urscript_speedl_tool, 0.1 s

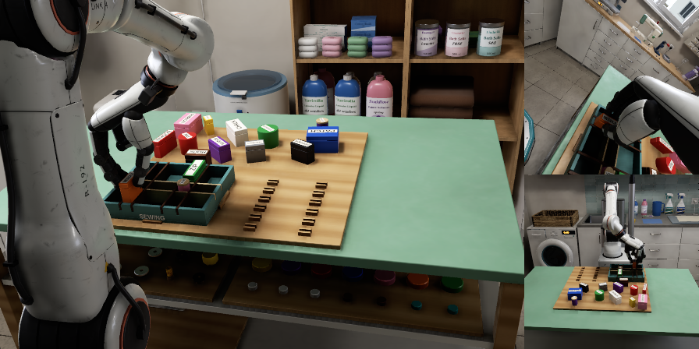R -293 474 908, -4 100 -1, -96 -4 29, 14, tips 21 48 176, 33 83 178, 9 84 178, -15 61 79, -31 60 72. Base. Camera 559, -4 47 88, 100 8 0

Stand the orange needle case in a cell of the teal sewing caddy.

speedl(in_tool([-0.003, 0.002, 0.049, 0.00, 0.00, 0.00]), a=5)
rq_move(254)
set_thumb([0.000, 0.000, 0.000])
set_index([0.000, 0.000, 0.000])
set_middle([0.000, 0.000, 0.000])
set_ring([0.000, 0.000, 0.000])
set_little([0.000, 0.000, 0.000])
set_base([0.000, 0.000, 0.00])
